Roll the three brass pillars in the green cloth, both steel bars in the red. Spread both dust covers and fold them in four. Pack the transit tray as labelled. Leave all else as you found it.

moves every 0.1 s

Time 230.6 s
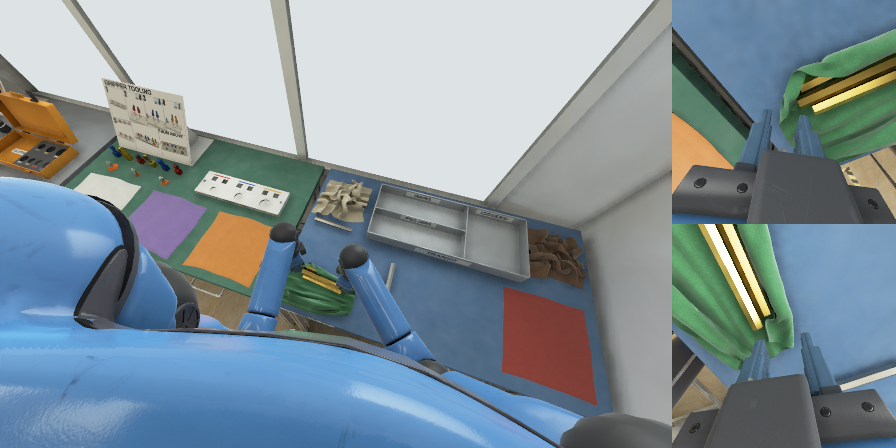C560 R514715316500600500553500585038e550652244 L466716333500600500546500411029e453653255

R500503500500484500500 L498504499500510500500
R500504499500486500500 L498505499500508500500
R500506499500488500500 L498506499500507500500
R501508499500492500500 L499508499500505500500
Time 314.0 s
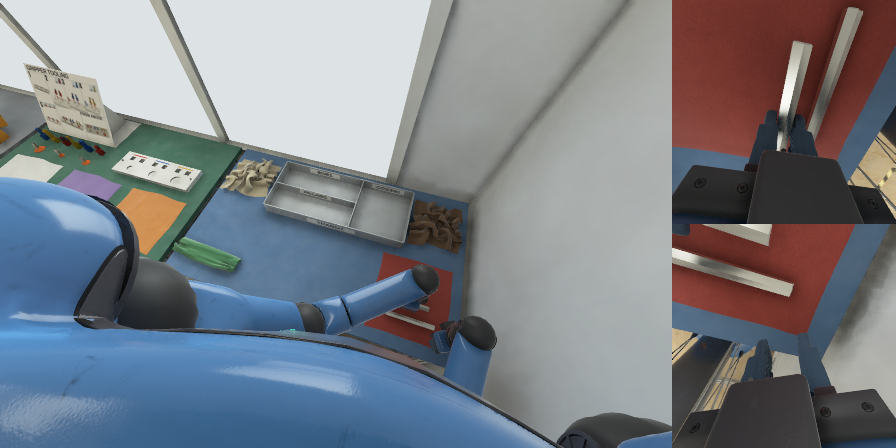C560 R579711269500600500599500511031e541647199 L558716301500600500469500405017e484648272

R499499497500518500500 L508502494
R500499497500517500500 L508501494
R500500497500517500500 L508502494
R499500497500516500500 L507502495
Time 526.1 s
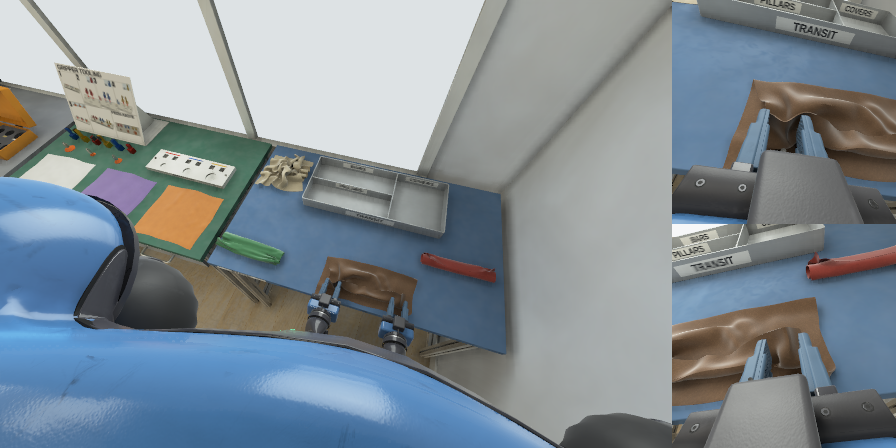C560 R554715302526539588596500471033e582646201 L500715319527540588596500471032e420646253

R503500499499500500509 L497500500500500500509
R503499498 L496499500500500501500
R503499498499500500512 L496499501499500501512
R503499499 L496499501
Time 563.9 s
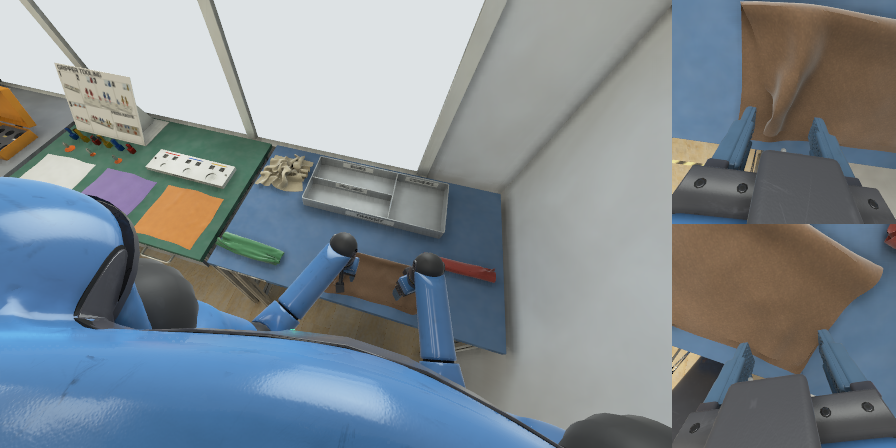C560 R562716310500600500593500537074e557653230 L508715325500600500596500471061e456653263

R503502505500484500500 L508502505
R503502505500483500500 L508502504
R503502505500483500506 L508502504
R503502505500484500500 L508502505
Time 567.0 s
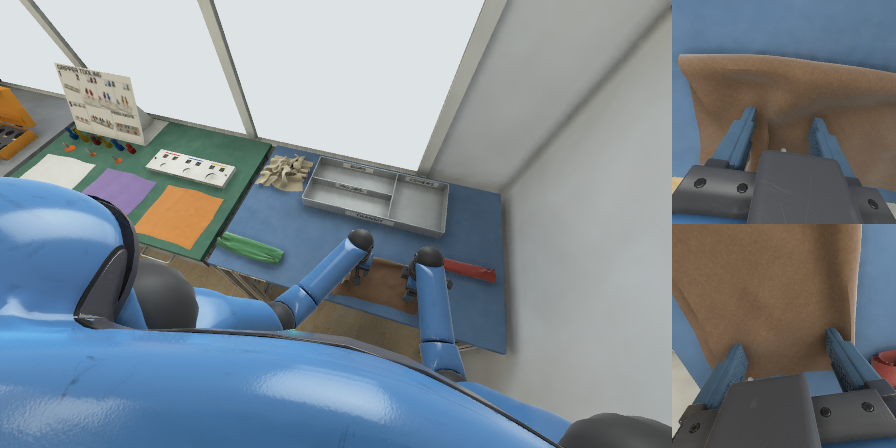C560 R567724318500600499529501596090e559653240 L520724332500600500596500471061e467652274

R500501500
R500502500 L500501500
hold
L500500500
R500502500 L500500500500500500497
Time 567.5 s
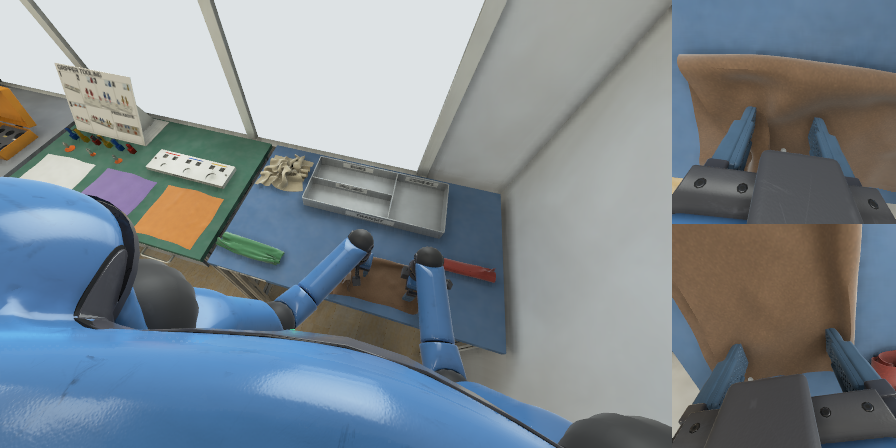C559 R567724318500600500529500596090e559653240 L520724332500600500596500471061e467652274

R499502499500501500500 L501500501500502500500
R499502497500504500500 L502501503500504500500
R498502493500508500500 L503501506500507500500
R497502489500512500500 L505500510500512500500
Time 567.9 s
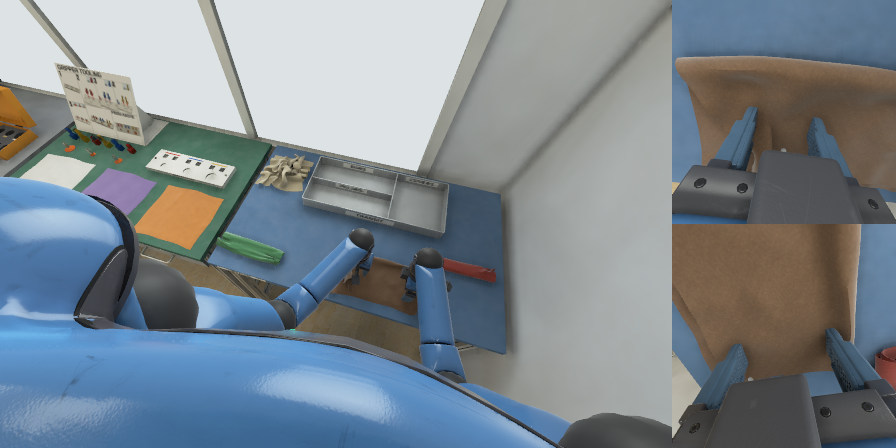C559 R566724317501600500535500594089e558653239 L521724333500600500594500465058e468651275

R496502488500514500500 L507500511500514500500
R496502488500515500500 L507501511500514500500
R495502488500515500500 L508501511500515500503
R494502488500515501500 L508500511500515500500
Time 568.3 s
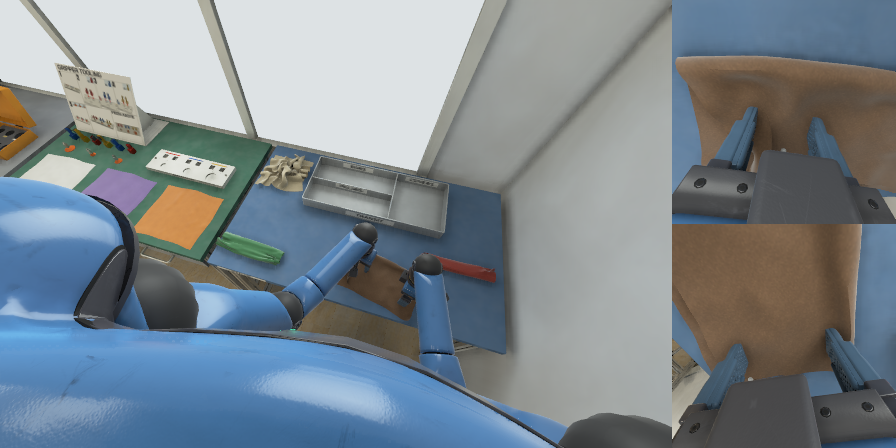C559 R564724312501600500554500584089e558653234 L524724338500600500584500445058e472650280

R493502490500515500500 L508500511500515500500
R492502490500515500500 L509501511500515500500
R491502491500515500500 L509501510500514500497
R491502492500515500500 L509501509500514499500
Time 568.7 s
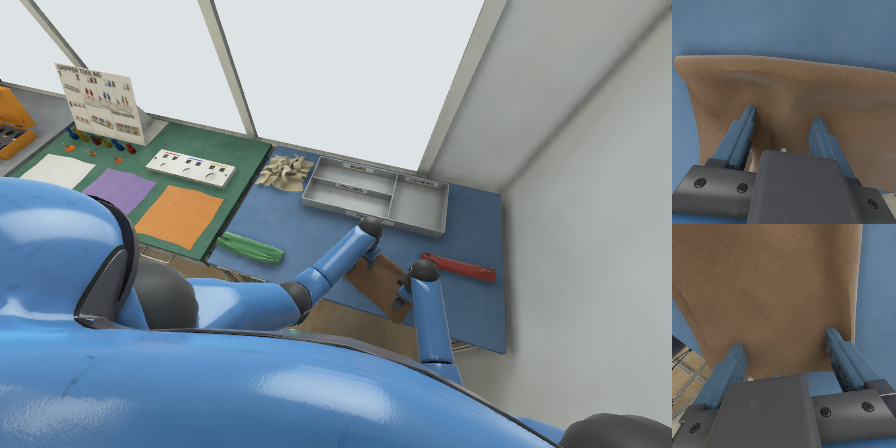C559 R561724309500600500572500570089e558654230 L528724343499600500569500428061e476647285

R490502492500515500500 L510500509500515499500
R490502492500515500500 L510500509500515500496
R489502493500515500500 L511501508500515500509
R489502494500516500500 L511501507500515500500
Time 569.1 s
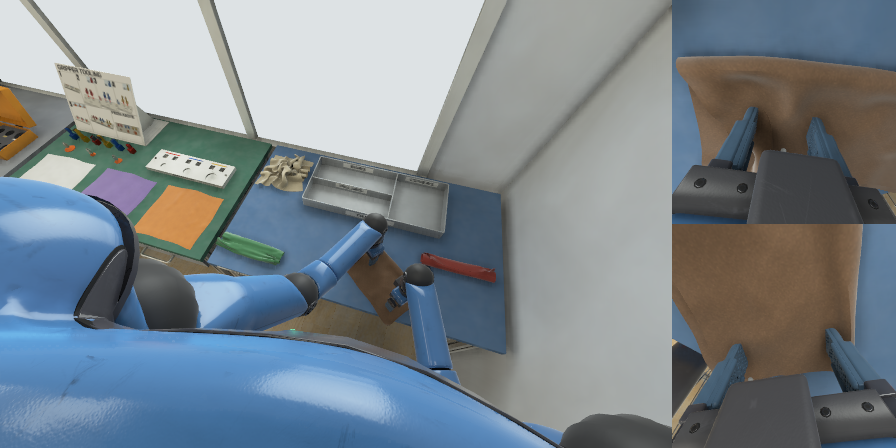C559 R557724306500600500585500552089e557653227 L532724347500600500551500414057e480645290

R488502495500516500500 L511500507500515500500
R488502496500515500500 L512500507500515500500
R488502497500515500500 L512501507500514499500
R487502498500516500500 L512501507500514499500
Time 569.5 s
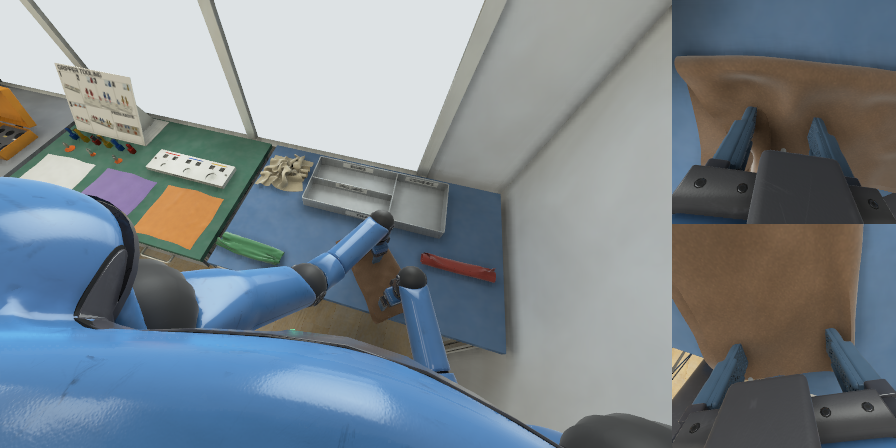C559 R552724304500600500595500531089e558653225 L537724350500600500530500405060e485641294

R486502499500516500500 L512500506500515500500
R486502500500516500500 L512501505500516500500
R487502501500515500500 L512501504500515500500
R487502502500515500500 L512500503500514500500
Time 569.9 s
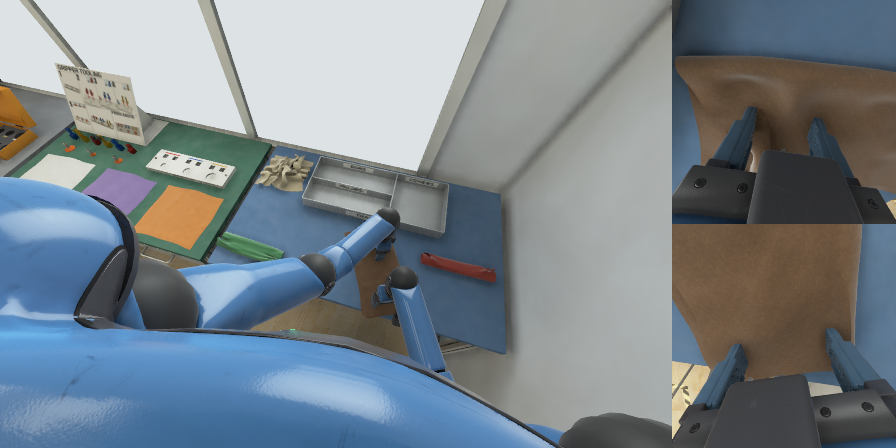C559 R546724304500600500600500508089e558653226 L542724352500600500507500400060e491637298

R486501503500515500500 L512501504500515500500
R487502504500515500500 L512501504500515500500
R488502504500515500500 L512500502500514500500
R488502505500514500500 L511500501500513500500
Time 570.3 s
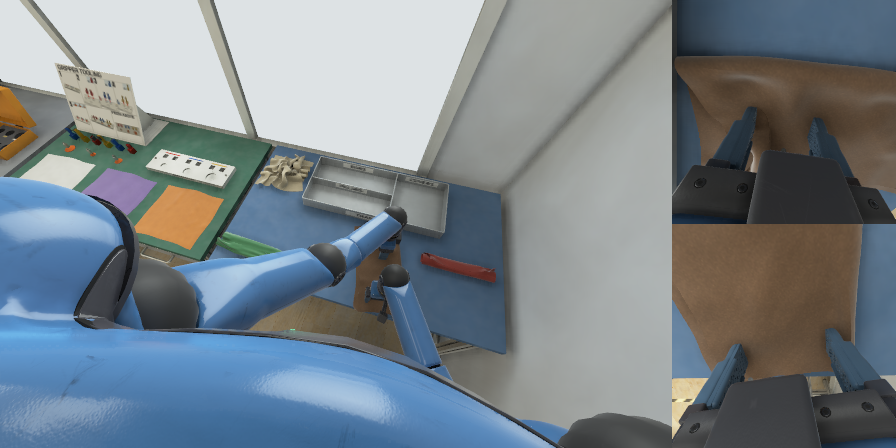C559 R541724305500600500599500486089e558654229 L547724353500600500485500401060e496632302

R489502505500512500500 L510501501500512500500
R491501504500510500500 L508501501500509500500
R494501502500506500500 L504500501500506500500
R498501501500503500500
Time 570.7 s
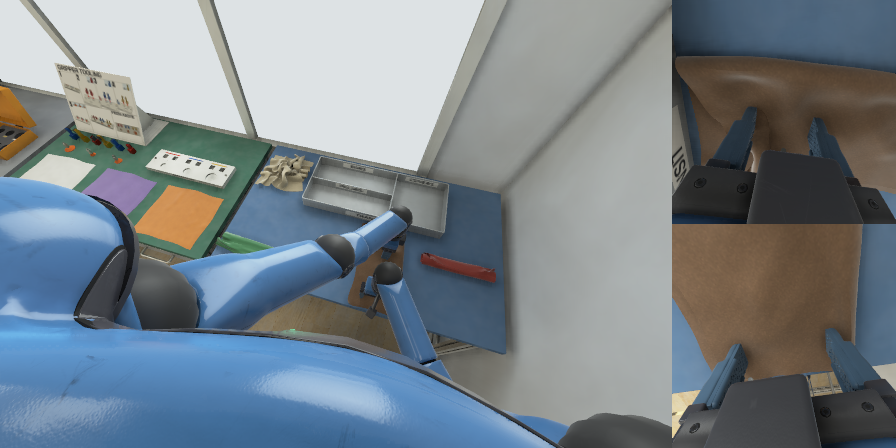C559 R537724307500600500596500472089e557653231 L551724353499600501471500404060e500627305

hold
hold
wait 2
R500500500 L500499500499500500503
R500498500 L500497500
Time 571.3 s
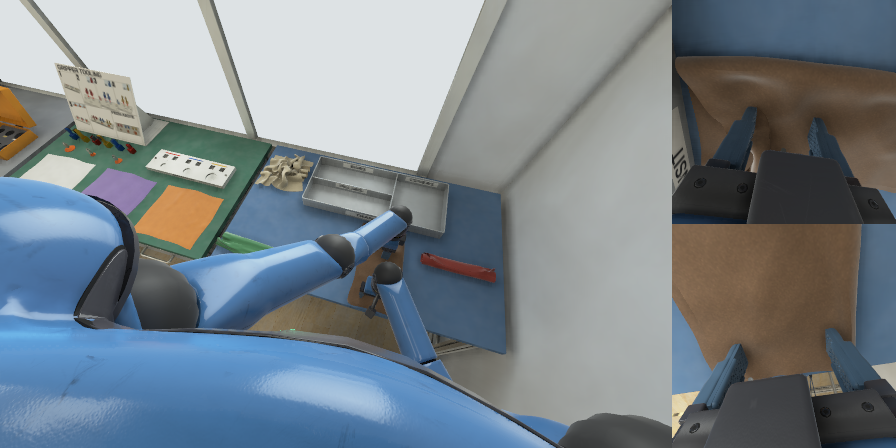C559 R537724307500600500596500471090e557653231 L551724353499600500471500404060e500627305

R500494500 L500493500
R500489500 L500490498
R501487500500499500500 L498487497
R502487501500497500500 L497486497
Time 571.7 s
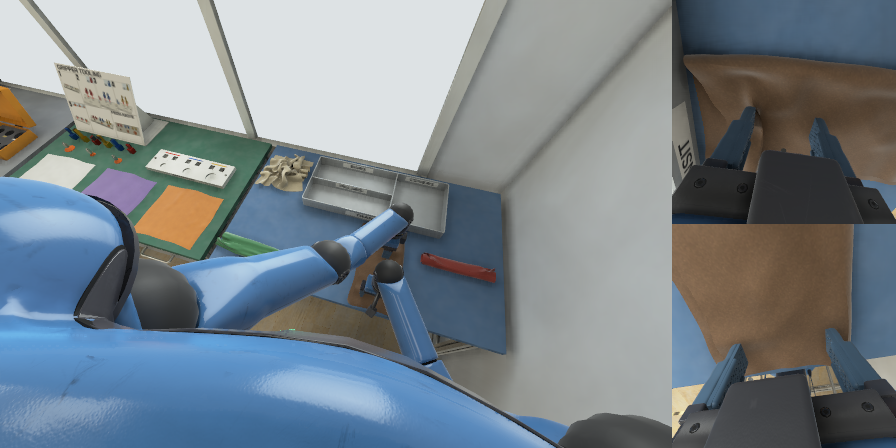C560 R537720307500600500596500471090e557653230 L551720353500600500471500404063e497631301

R505488503500493500500 L495488498
R509490504500490500496 L493491498
R512492506500487500500 L490492498
R514493507500484499500 L488493497
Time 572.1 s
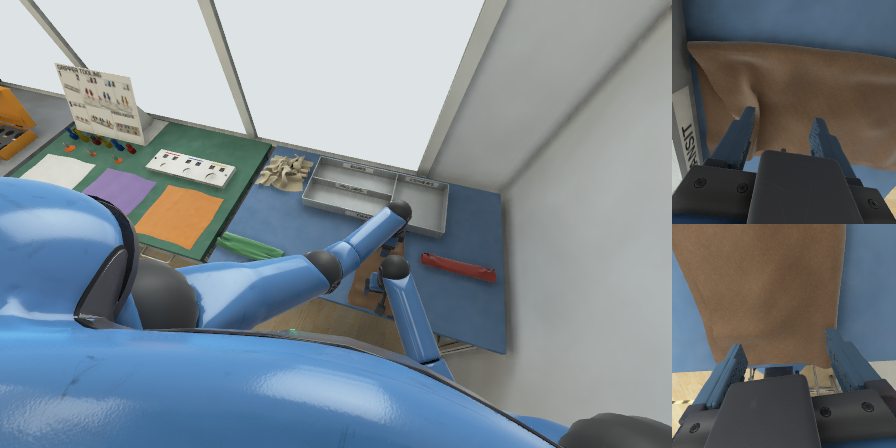C560 R540716309500600500599500486090e557653231 L547715352500600500471500404063e492636298

R514493507500483499500 L488494496
R514493506500483500496 L488494496500499499500
R515493506500483500500 L488494497
R515494507500483500500 L488494497
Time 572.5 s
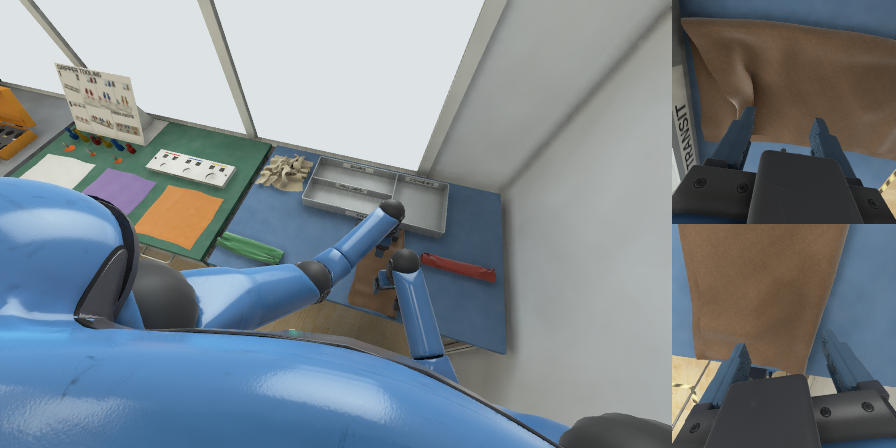C560 R547713312500600500599500512081e557653233 L542712351501600500471500404063e487641294

R515494507500483499500 L488494497
R515494507500483499495 L488494497
R514494508500483500500 L488495497
R512495508500482500500 L490496497
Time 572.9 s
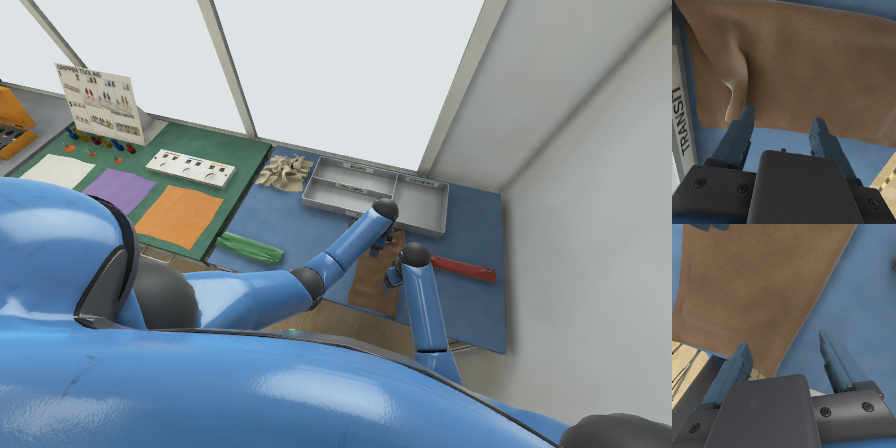C560 R553710315500600500593500538076e557653235 L537710349501600500471500404063e482643291

R510497509500482500500 L491498496
R508499510500483500495 L494498495
R505500511500483499500 L495500494
R504501511500483499500 L496502494
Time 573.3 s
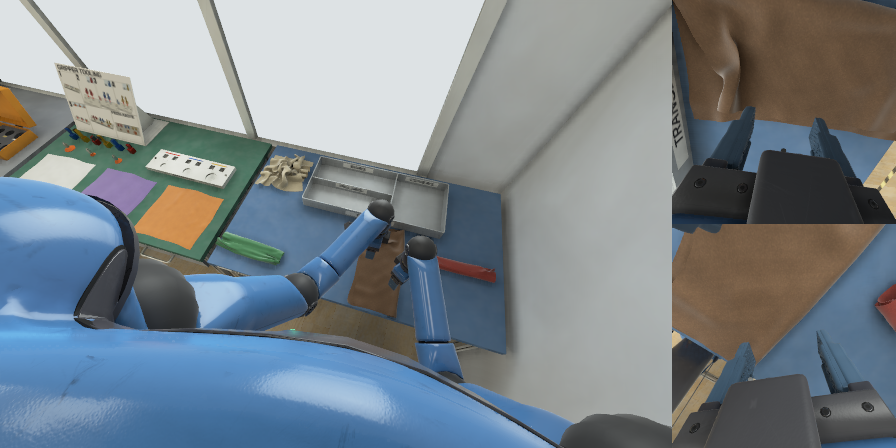C560 R557710320500600500579500561071e557653240 L534709347501600500471500404063e480645288

R503501512500483500500 L497502494
R503502512500483500495 L497502494
R503502513500483500500 L497502494
R503502512500483500496 L497501494
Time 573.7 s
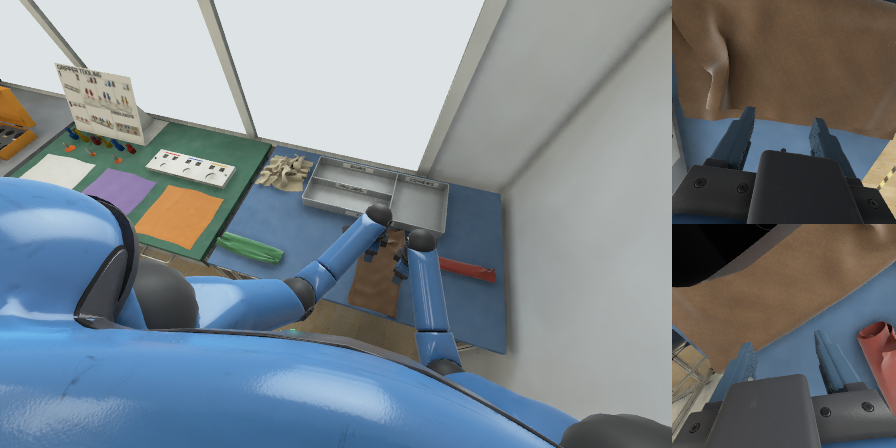C560 R558710325500600499560500580066e558652245 L532710345501600500471500404063e478646286

R503501512500483500500 L497501494
R503501512500483500500 L497502494
R503501511501485500500 L497502495
R502501508500488500500 L497501496
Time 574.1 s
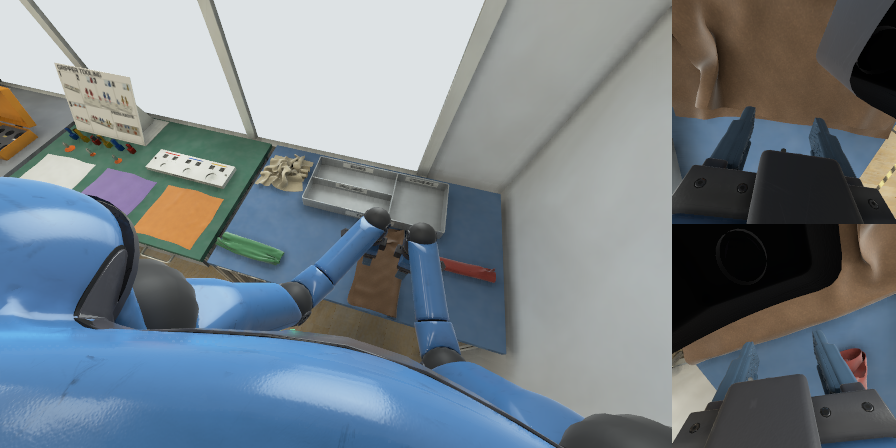C560 R560711330500600500538500592062e558651250 L531711342500600500471500404063e476648284

R502501506500491500500 L498501496
R501500504500494500500
R500500502
hold
